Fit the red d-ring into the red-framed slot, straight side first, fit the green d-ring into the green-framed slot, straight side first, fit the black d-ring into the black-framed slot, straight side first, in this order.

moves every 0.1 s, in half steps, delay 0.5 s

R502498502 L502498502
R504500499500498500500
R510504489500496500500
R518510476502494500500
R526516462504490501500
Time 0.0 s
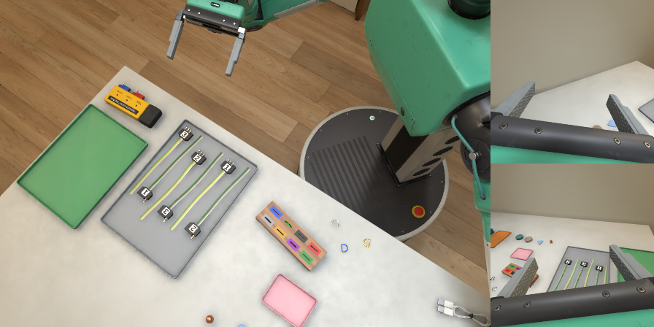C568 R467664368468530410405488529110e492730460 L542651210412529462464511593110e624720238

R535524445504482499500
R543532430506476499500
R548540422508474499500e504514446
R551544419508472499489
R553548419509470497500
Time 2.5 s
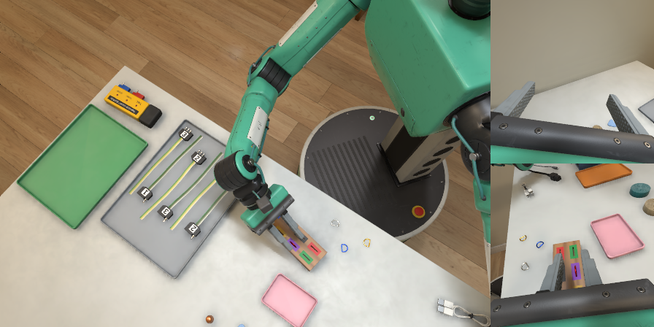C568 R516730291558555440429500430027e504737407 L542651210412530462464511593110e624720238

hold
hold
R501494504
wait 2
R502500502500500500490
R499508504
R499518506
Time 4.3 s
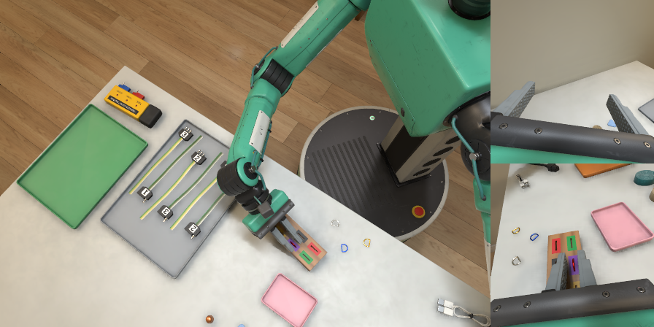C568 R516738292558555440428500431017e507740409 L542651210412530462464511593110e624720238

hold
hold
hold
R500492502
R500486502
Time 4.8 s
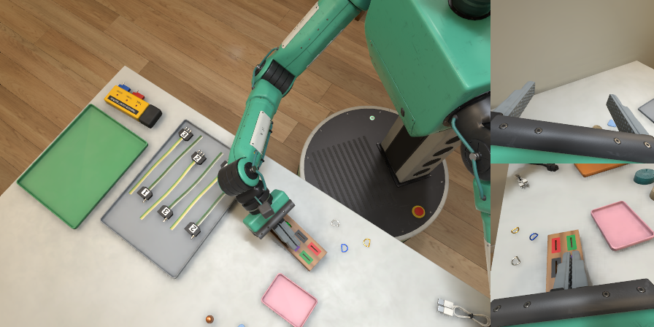C568 R516738292558555440428500431002e507740409 L542651210412530462464511593110e624720238

R502478502
R504474501
R516470498
R531470497
R550486491
R558506489
R544520493498500500500
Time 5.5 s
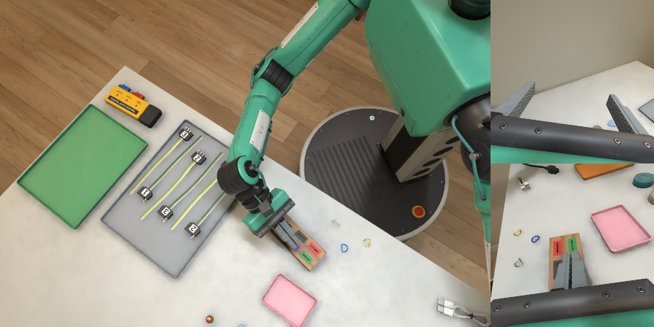C568 R516734291558555440428500431002e506739408 L542651210412530462464511593110e624720238

R520522499
R506514503
R502504502
hold
hold
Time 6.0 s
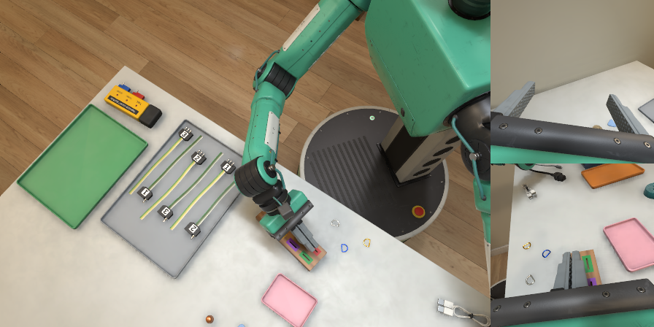C568 R528733289558555440428500431002e509740406 L542651210412530462464511593110e624720238

R502498502
R502502502e507504495
R502506502
R502506502
R502508502
R500510502
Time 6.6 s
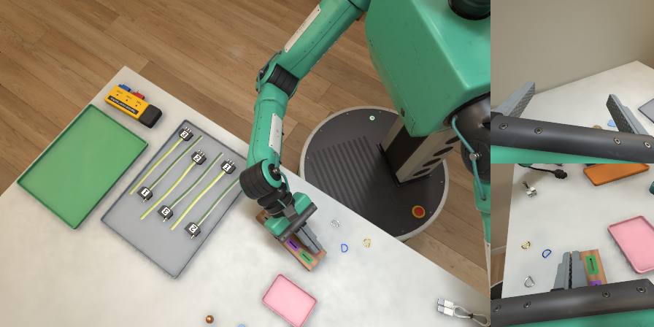C568 R528735289558555440428500431002e510741407 L542651210412530462464511593110e624720238

R500506502
R502502502
hold
hold
R502500502500500500516
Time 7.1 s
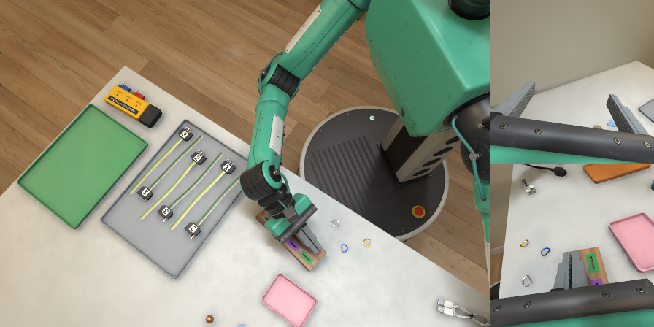C568 R528738289558555440428500431002e511743407 L542651210412530462464511593110e624720238

hold
hold
hold
R502494502
R502486502
R497474506
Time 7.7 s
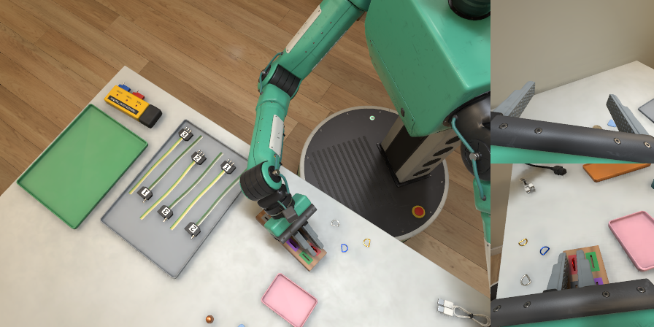C568 R528739289558555439428500431018e511743407 L542651210412530462464511593110e624720238

R490464513
R473464528502500502500
R454474550
R446488559502500502500e476496539
R451502555502500502500e484500536
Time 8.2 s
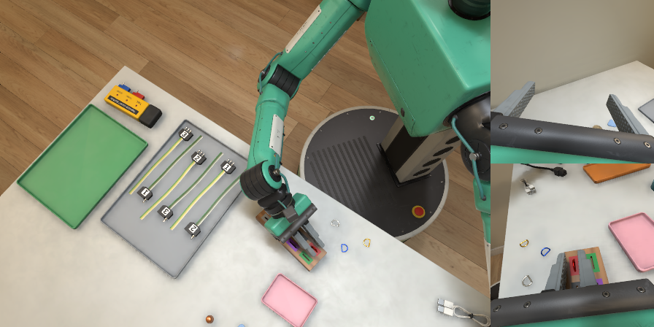C568 R528735289558555440428500431018e510742407 L542651210412530462464511593110e624720238

R465512541502498502500e490502529
R480518523
R492516511
hold
hold
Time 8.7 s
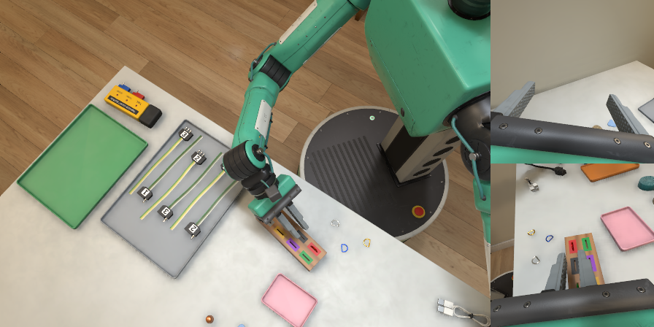C568 R516731302557557440428500431018e504740416 L542651210412530462464511593110e624720238

hold
R500504502
R500510502500502500500
R500512502
R502512502
R502510502
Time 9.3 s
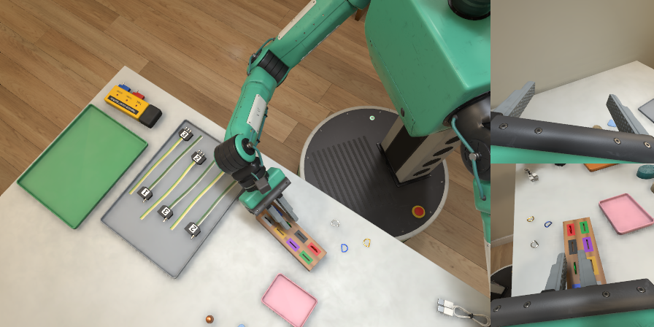C568 R514734304557557441428500431018e504741419 L542651210412530462464511593110e624720238

R500508502
hold
hold
R502498502500500500482
hold
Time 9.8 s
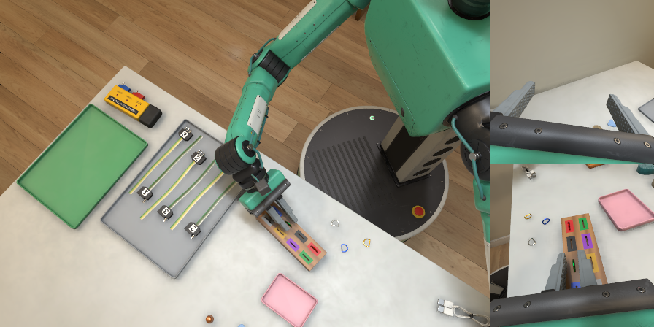C568 R514738304556557441427500431018e505742419 L542651210412530462464511593110e624720238

hold
hold
hold
hold
R500492502
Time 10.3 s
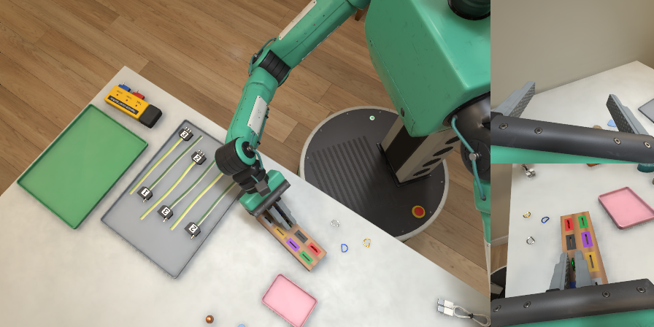C568 R514738304556557441427500431002e505743420 L542651210412530462464511593110e624720238

R500484502
R502478502
R504476501
R508470489
R514468472
R526476449
R535490432e516484434
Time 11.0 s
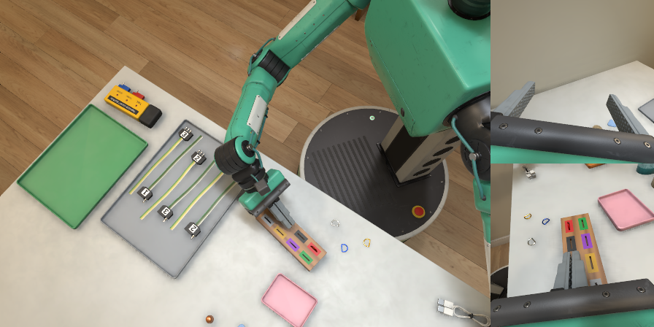C568 R513735304556558441427500431002e504741419 L542651210412530462464511593110e624720238

R535504430e524490437
R531518442e524494451
R519524467
R510522485
R505512497
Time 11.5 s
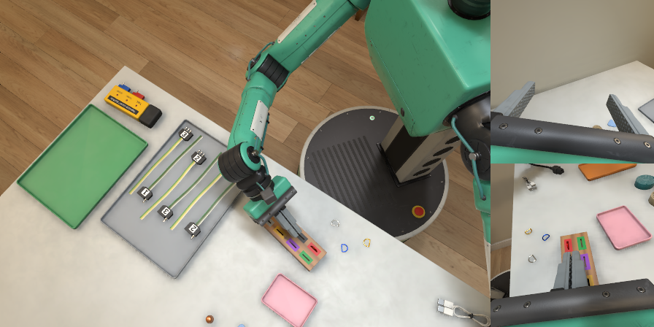C568 R518730293557558441428500431002e504737408 L542651210412530462464511593110e624720238

hold
R500498502
hold
hold
hold
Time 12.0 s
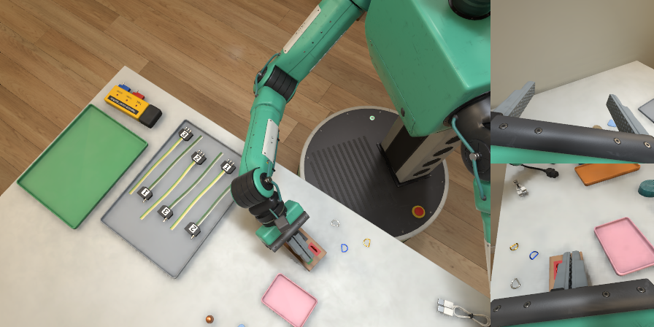C568 R523735284556557441427500431002e508737402 L542651210412530462464511593110e624720238

R502500502
R502504502
R502506502500498500500
R500506502
R502508502
R502510502
R502508502
hold
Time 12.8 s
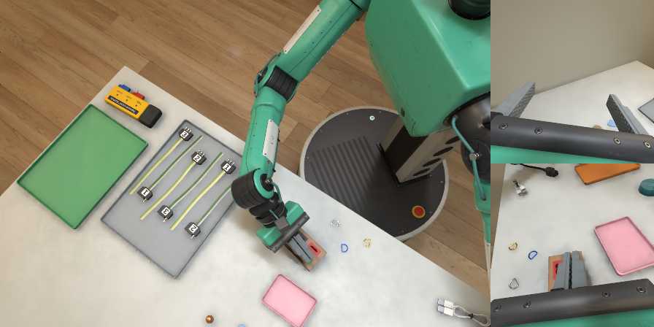C568 R523736284556558441428500431002e509737402 L542651210412530462464511593110e624720238

R502500502
hold
hold
R502500502500500500516
hold
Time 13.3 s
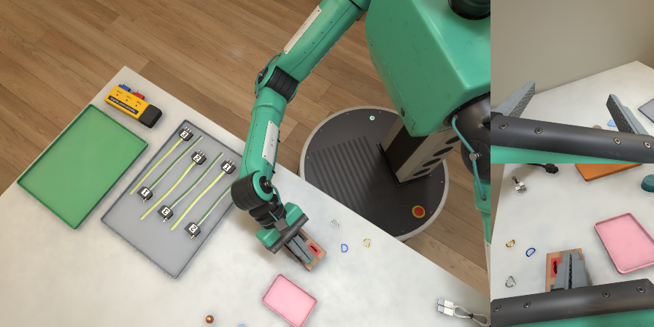C568 R523738284557557441428500431002e509738402 L542651210412530462464511593110e624720238

hold
hold
R500494502
R500486502
R497476506
R490466515
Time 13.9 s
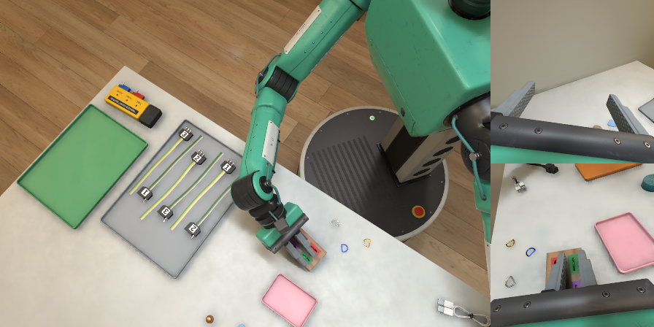C568 R523739284557557441428500431018e509738402 L542651210412530462464511593110e624720238

R475464531
R456470548
R442480562e478500541
R437490569e479504547
R441500566e483504548
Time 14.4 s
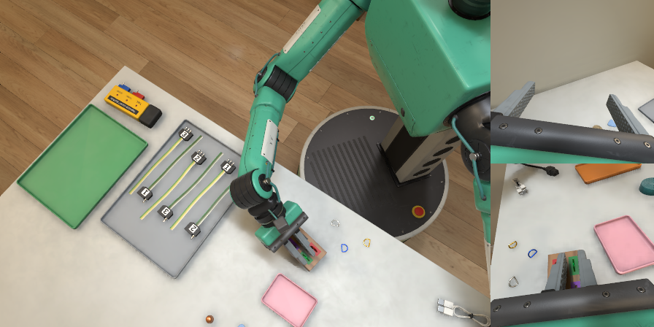C568 R521733286557557441428500431018e507737403 L542651210412530462464511593110e624720238

R449510555
R465516541
R480518523
R492514511
hold
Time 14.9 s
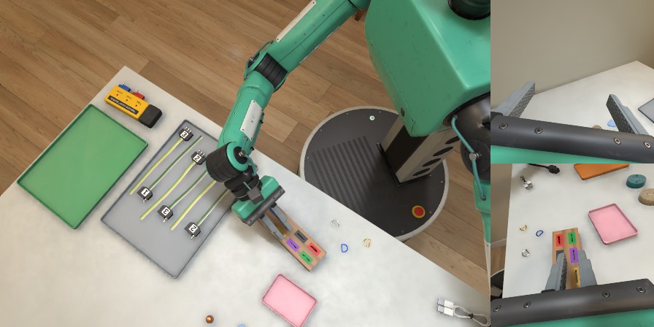C568 R505730302557557441428500431018e501737414 L542651210412530462464511593110e624720238

hold
hold
R500504502
R500510502
R502512502
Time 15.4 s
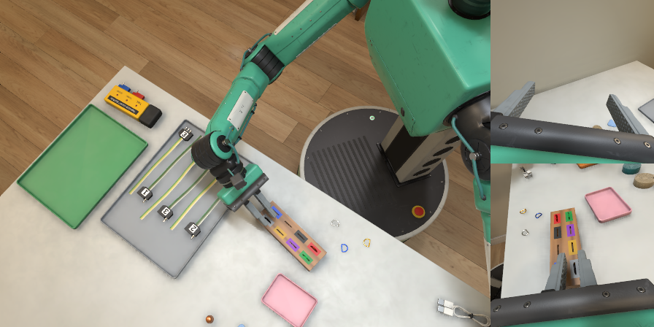C568 R501734307557557441428500431018e500738420 L542651210412530462464511593110e624720238

R502510502
R502510502
R502508502
hold
hold
R502498502498502500482
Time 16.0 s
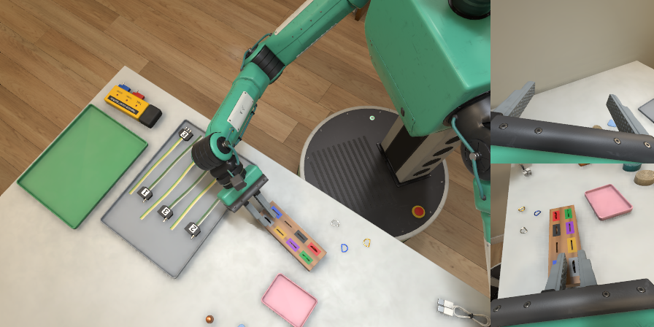C568 R501737307557557441428500431018e501739420 L542651210412530462464511593110e624720238

hold
R500498502500500500500
hold
hold
hold
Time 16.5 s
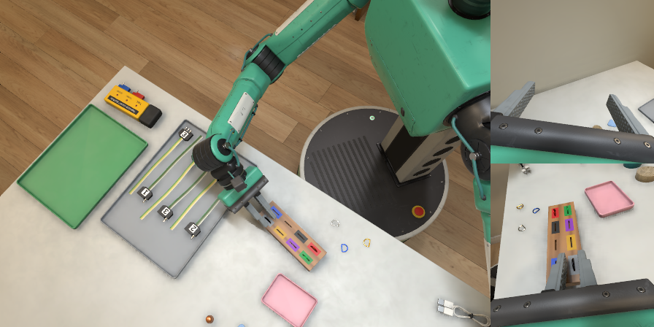C568 R501738306557557441428500431014e501739421 L542651210412530462464511593110e624720238

R502492502
R502486502
R502480502
R504476501
R515470494
R528468488
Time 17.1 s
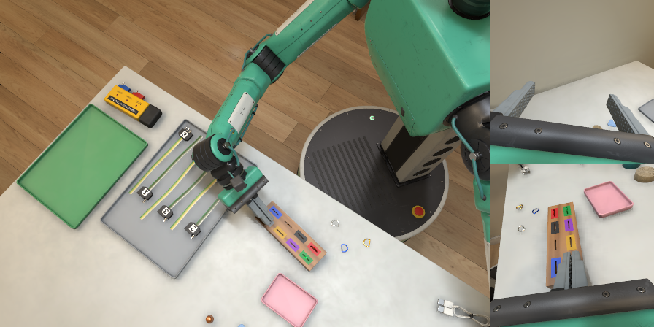C568 R501738306557557440428500431002e501739421 L542651210412530462464511593110e624720238

R552476476
R570488466e522510465
R572504467
R559518473
R539522484
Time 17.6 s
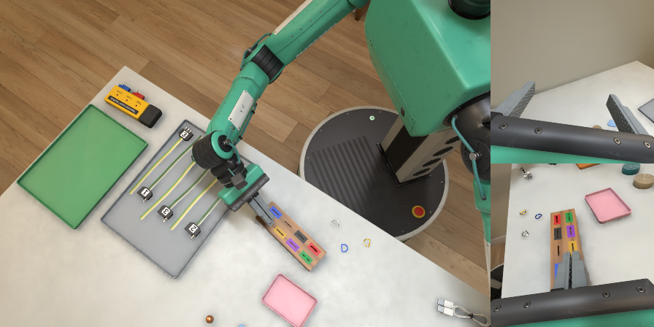C568 R504731305557557440428500431002e500737419 L542651210412530462464511593110e624720238

R519522493
hold
R502502502
hold
hold
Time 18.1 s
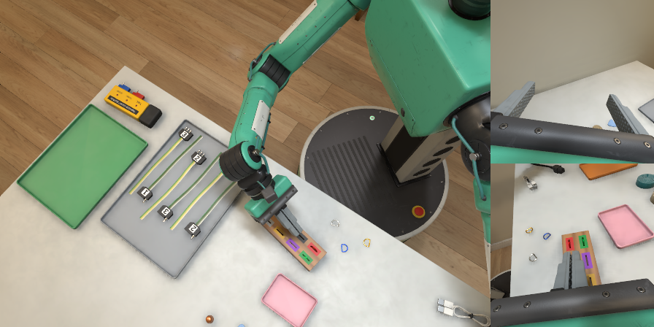C568 R520733297557557441428500431002e506741412 L542651210412530462464511593110e624720238

R502500502
R502502502
R500504502
R500506502
R502508502
R502510502
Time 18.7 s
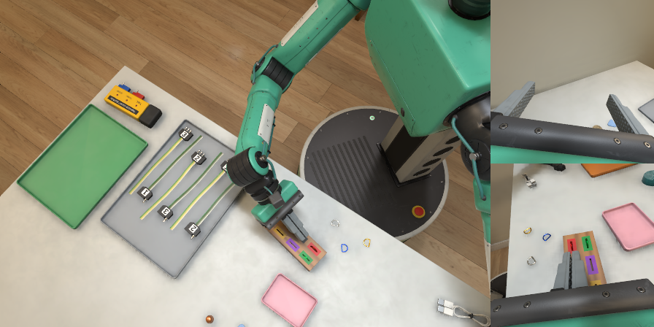C568 R521735296557557440428500431002e506741413 L542651210412530462464511593110e624720238

R502508502
R500504502
hold
hold
R500500502500500500516 L502498502
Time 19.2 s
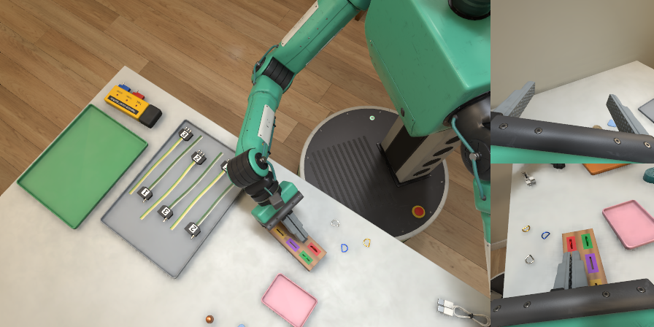C568 R521738296557557441428500431002e507742413 L542651210412530462464511593110e624720238

hold
hold
R502498502
R502496502
R502490502
R502484502
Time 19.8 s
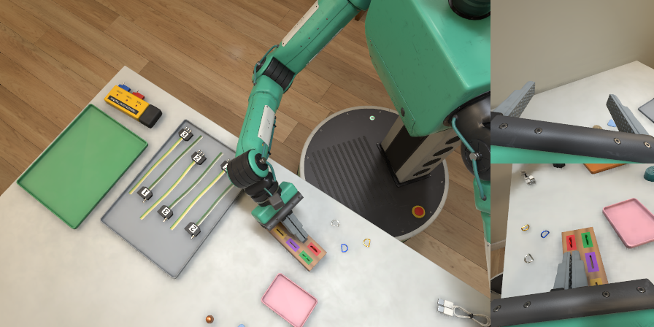C568 R521738296557557441428500431018e507742413 L542651210412530462464511593110e624720238

R499472506
R498460512500500500540
R492448525500500500540e486486502
R488440539500500500540e482486509
R484436552500500500540
R481440558500500500540
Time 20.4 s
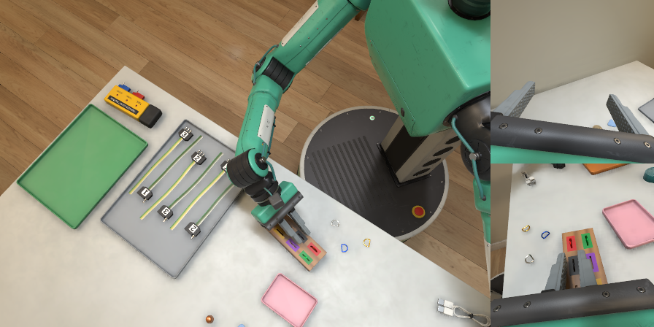C568 R521736296557557441428500431018e506741413 L542651210412530462464511593110e624720238

R481450556
R485462546
R489474533
R495484519
R498490510
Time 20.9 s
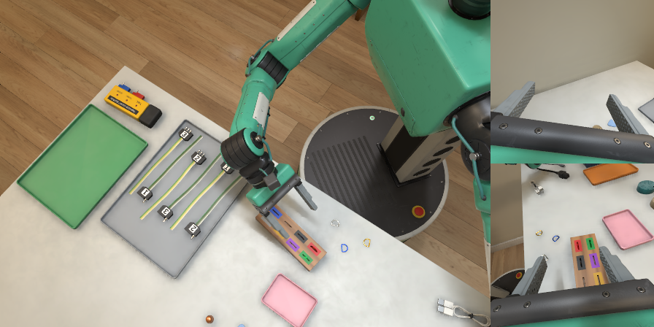C568 R517721306557557440427500431102e500737418 L542651210412530462464511593110e624720238

hold
R502498502
hold
hold
hold
